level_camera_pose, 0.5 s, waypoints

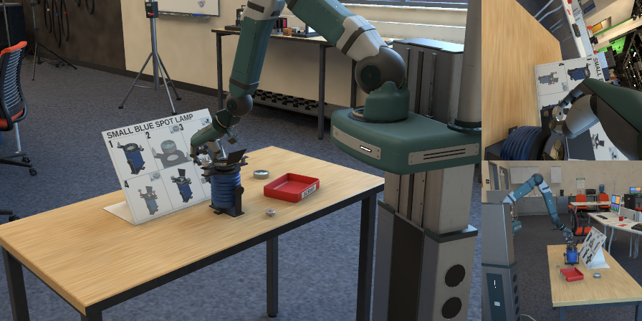R -113 566 1708, 6 93 36, -99 -1 17, 16, tips 16 26 124, 15 69 125, 7 44 67. Base. Camera 745, -1 31 95, 100 2 0
R472641677506593536401499517016t500500500i500500500m500500500 B500500500

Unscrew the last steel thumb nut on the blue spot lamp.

R472641678484598489441499581016m500500507
